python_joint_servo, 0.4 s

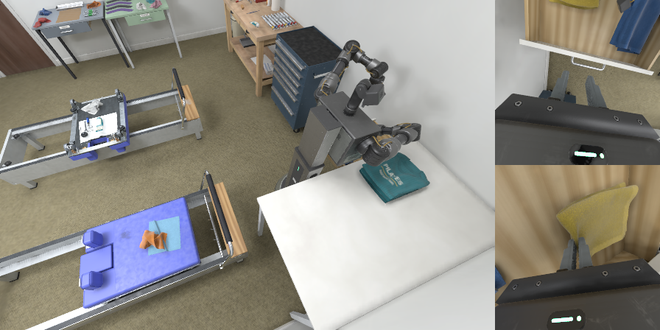R joints 84 -9 -126 105 -71 -43 -61, 457 -23 718, 50 0 -86, 86 -1 50, 7. L joints 119 35 -114 114 -68 20 -101, 488 225 976, 0 -11 -99, -100 0 0, 33. Torso joints 674. Base. Camera -797 -630 2081, 18 51 -84, 93 -36 -2
right.servo_j([1.459, -0.149, -2.202, 1.835, -1.246, -0.742, -1.070])
right.gripper.move(0.007)
left.servo_j([2.071, 0.619, -1.984, 1.993, -1.191, 0.344, -1.771])
left.gripper.move(0.033)
torso.move(0.674)
base.move(0.000, 0.000, 0.000)

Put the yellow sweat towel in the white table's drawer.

right.servo_j([1.406, -0.219, -2.245, 1.875, -1.355, -0.802, -0.888])
right.gripper.move(0.004)
